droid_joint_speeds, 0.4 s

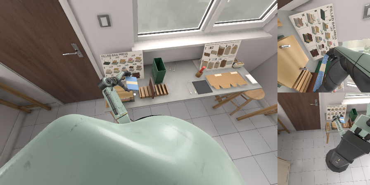R joints -65 15 98 -48 -86 4, 460 403 942, 43 -49 -76, 77 63 3, 115, tips 19 -20 143, 29 138 142, 5 129 146, -17 129 144. Torso joints 697. Base. Head 34 60. Camera 86 38 1661, 42 28 -86, 56 -83 0

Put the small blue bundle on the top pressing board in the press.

[-0.47, 0.25, -0.91, -0.74, -0.07, 0.42, 0.00, 0.000, 0.000, 0.000, 0.000, 0.000, 0.000, 0.000, 0.000, 0.000, 0.000, 0.000, 0.000, 0.000, 0.000, 0.000, 0.000, 0.00, 0.00]
